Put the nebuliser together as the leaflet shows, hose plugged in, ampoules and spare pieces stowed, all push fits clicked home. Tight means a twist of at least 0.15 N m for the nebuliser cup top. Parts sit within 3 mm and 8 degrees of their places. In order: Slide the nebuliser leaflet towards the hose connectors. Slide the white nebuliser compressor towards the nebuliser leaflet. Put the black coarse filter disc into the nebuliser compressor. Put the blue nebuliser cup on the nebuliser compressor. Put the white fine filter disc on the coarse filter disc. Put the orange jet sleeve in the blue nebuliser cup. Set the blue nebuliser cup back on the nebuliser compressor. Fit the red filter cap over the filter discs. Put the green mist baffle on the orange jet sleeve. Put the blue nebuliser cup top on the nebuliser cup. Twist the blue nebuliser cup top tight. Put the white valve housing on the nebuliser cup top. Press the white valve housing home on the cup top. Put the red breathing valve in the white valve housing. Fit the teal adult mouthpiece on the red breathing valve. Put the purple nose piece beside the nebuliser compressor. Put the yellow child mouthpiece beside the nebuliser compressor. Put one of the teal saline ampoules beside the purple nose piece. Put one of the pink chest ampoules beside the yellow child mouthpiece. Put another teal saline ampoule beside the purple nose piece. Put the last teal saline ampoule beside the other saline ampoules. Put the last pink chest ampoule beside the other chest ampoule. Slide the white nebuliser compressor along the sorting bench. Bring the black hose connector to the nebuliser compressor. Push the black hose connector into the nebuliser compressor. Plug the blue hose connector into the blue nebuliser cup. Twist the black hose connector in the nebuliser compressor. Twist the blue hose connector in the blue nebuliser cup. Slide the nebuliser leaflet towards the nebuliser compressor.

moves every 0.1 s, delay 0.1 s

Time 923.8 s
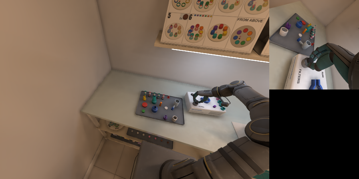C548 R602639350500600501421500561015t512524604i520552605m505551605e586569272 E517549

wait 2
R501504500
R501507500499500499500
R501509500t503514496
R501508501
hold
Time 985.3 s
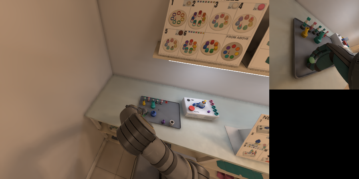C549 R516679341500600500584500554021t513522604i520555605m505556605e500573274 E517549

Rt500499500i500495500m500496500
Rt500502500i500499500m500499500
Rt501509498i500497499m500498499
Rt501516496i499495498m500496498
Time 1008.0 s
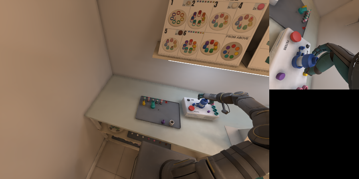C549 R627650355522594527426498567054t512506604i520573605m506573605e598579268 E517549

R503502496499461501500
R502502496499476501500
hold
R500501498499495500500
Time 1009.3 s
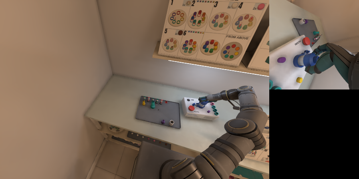C549 R627651354502594534401498513045t513511604i520569605m506569605e600597281 E517549

Rt500504500i500495500m500495500
Rt500504500i501500500m500495500
Rt500499500i500501500m500495500
Rt501510499i500495500m499496499
Rt502521496i499489498m499491497
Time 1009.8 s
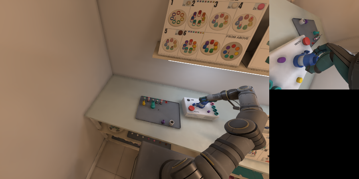C549 R627651354502594534401498513039t512513604i520566605m506564606e600597281 E517549

R500500500500502500500t501519497i499491499m500493498
R500501500500510500500t501519496i499491498m500492497
R499501500500521500500t502520495i499490498m500491497
R499502500500536500500t502521495
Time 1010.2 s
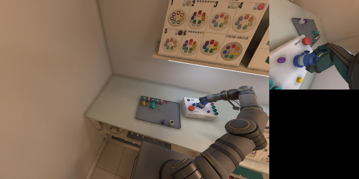C549 R627651354503594534401498515036t512514604i520564605m505563605e600595280 E517549

R498502501500548500500
R497502500500556500500t502522495
R497502500500560500500t503525494i499488498m500489497
R497503500501561500500t504528492i498487497m500488496
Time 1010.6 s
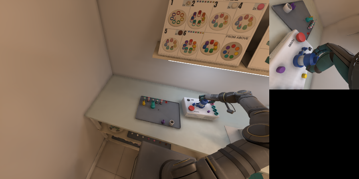C549 R627651355515594531413498549036t512515604i520564605m505563605e599581269 E517549

R498503500500561500500i498486497m499487496
R498504500500560500500
R499504501500558500500
R499503501500552500500
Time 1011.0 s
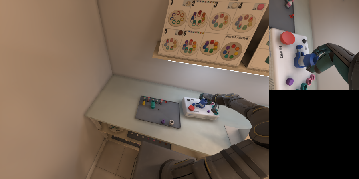C549 R627651354532594512469498595035t511515604i520563605m505563605e589567267 E517549

R500503501500546500500
R500503502500541500500
R501503502500540500500e429510554
R501503502499541499500
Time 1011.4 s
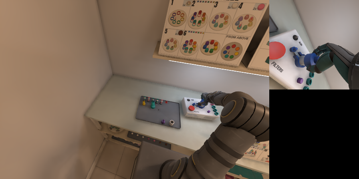C549 R627652354533594495522498598035t510516604i519564605m504563605e569561281 E517549

R501502502499543499500
R501501503498548498500
R501500504498553498500
R500500505498557498500
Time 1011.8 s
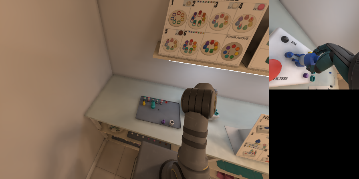C549 R628652353527595483558498582035t511516604i520565605m504563605e548569298 E517549

R500501505499559498500
R500502505499561498500
R500502504498560498500
R500503502497553499500
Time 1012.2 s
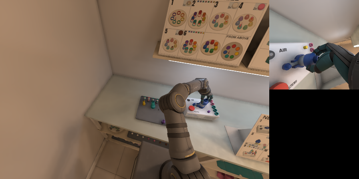C549 R628651354509595469597499526035t512516604i520564605m504563605e540591310 E517549

R499503500497543499500
R498503499498528500500
hold
hold
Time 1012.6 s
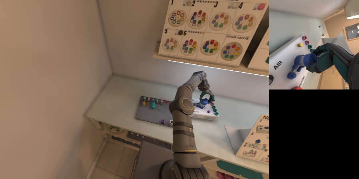C549 R628652354494594467597498475035t511516604i520564605m504563605e556603312 E517549

hold
hold
hold
R498501501t502517496i499491499m500492498
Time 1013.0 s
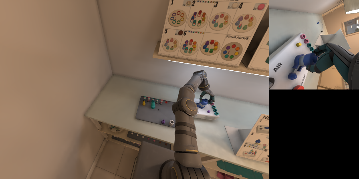C549 R627652354492594468595498470035t511516604i520564605m504563605e558604312 E517549

Rt500503500i500499500m500499500
Rt500499500i500501500m500501500
R498500501499498500500t500499500i500501500m500501500
R499500500499490500500t501499500i500502500m500502500
R499499500500479500500t501498500i500502500m500502500
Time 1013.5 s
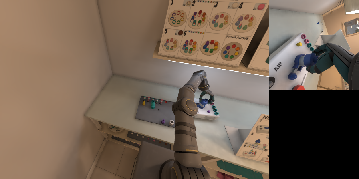C549 R627652354492594467595498470039t511514604i520566605m504565605e558604312 E517549

R499499499500464500500t501491500i500508500m500507500
R498499499500451500500m501508500
R498500497500443499500t501494500i500504500m501505500
R498500497499440499500t501498500
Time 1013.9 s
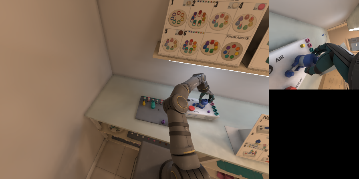C549 R627651354502594467600499501052t512507604i520573605m505571605e545598312 E517549

R498501496499439499500i500499500
R498502496500440499500
R498502497500445499500
R498500498501450499500
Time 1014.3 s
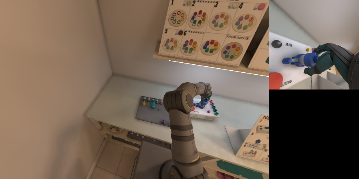C549 R628652353523594475574499567055t513505604i520573605m505573605e540579304 E517549

R499498500501455499500e569456447
R500495500501458500500t500501500
R501493501502460500500e571482445
R502493500502461500500
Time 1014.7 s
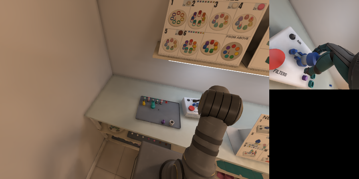C549 R627654353532594487539499592055t513505604i520573605m505573605e560563289 E517549

R502493500502457500500
R503494500502450500500e562515454
R504494500502444501500
R505495499503440501500
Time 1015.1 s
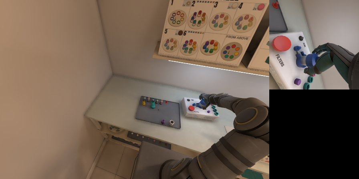C549 R627653353534594505486500599054t513506604i520573605m505573605e580562273 E517549

R505497499502439501500
R505498498502438501500
R505499497501438501500
R505501497500439502500
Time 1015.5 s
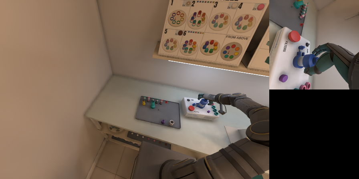C549 R627651355524593526428499570054t513506604i520573605m505573605e593572268 E517549

R505502496499448501500
R503502496499458501500
R502502496499473501500
hold
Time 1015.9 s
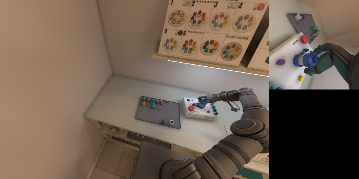C549 R627651354506593535402498521054t513506604i520573605m505573605e599590277 E517549

hold
hold
hold
hold
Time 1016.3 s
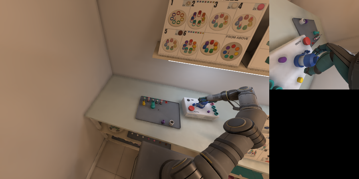C549 R628652354502594535401497513054t513506604i520573605m505573605e599596281 E517549

Rt500505500i500495500m500496500
Rm500495500
Rt500505500i500495500m500495500
Rt500505500i500495500m500495500
Rt500504500i500495500m500495500
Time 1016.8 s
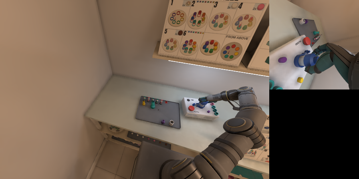C549 R628652354502594535401497513045t513510604i520568605m505568605e599596281 E517549

Rt500504500i500495500m500495500
Rt500499500i501500500m500495500
Rt500508499i500497499m500497499
Rt501520496i499491498m500493497
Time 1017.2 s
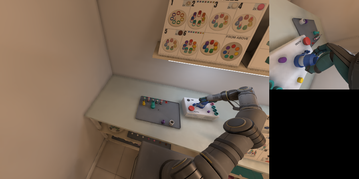C549 R627652354502594535401497513039t513512605i520565605m505564605e599596281 E517549

Rt502530492i498486497m500488496
R500500501500503500500t503529491i498486497m500487496
R499501501500513500500t503530491i498484497m499485496
R499501501500526500500t503529491
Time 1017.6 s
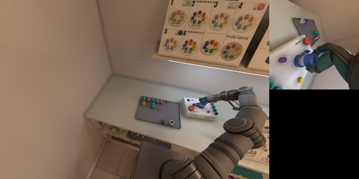C549 R628652354502594535401497514036t513515604i520564605m506564605e599596281 E517549

R498502500500540500500
R497502500500551500500
R497503499500557500500
R497503499500560500500
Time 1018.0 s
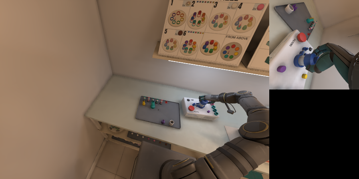C549 R627652354517594531416498553035t513515604i520564605m505563605e599583273 E517549

R497503500500561500500
R497503501499561500500
R498504501499560500500
R498504501499558500500
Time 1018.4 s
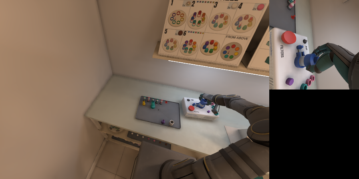C549 R627652354532594513466498594035t511515604i519563605m504563605e590568268 E517549

R499504501500551500500
R500503502500544500500
R500503502500539500500
R500503502500539500500e427516554
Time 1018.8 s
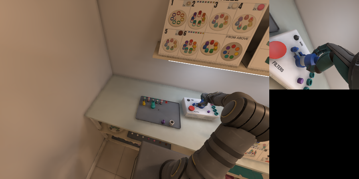C549 R627652354533594495520498598035t510516604i519564605m504563605e572561279 E517549

R500503502499540499500e425529555
R501502502499543499500
R501502503498548498500
R501501504498554498500
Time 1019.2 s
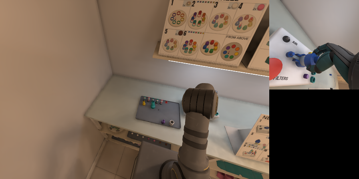C549 R627653353528595484555498583035t511516604i519564605m504564605e551567295 E517549

R500501505498558498500
R500501505498560498500
R500502505498561499500
R500503503498559499500
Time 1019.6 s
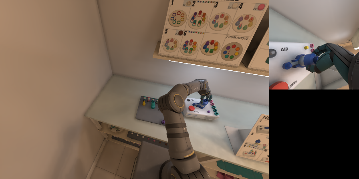C549 R628652354513595471593499538035t512515604i520564605m504563605e538589309 E517549

R500503501498551499500
R499503500498540499500
R498503500498525500500
hold
